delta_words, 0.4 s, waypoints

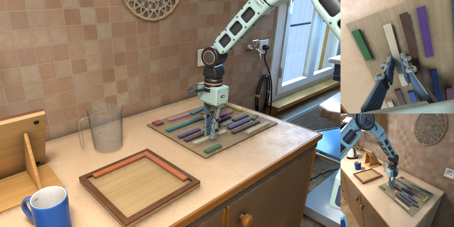R 142 479 954, 0 100 0, -59 0 80, 17. Base. Camera 513, -1 39 92, 100 1 0

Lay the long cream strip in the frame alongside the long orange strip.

R left 13 up 37 near 16 cw 6 close 5
